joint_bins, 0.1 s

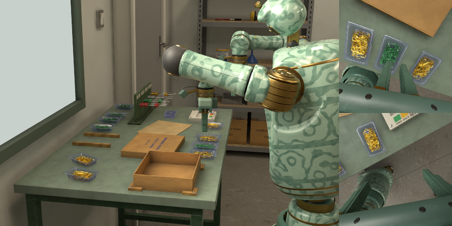R joints 138 78 -113 127 -117 115 -170, 396 -346 962, 0 0 -100, 1 -100 0, 110. L joints 117 8 -106 105 -105 86 -88, 421 -19 882, 0 0 -100, 40 -91 0, 19. Torso joints 225. Base. Camera -157 1488 1367, 42 -87 -26, -90 -43 0

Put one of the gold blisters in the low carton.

128 128 128 129 128 128 129 255 128 128 128 129 128 128 128 43 128 124 145 124
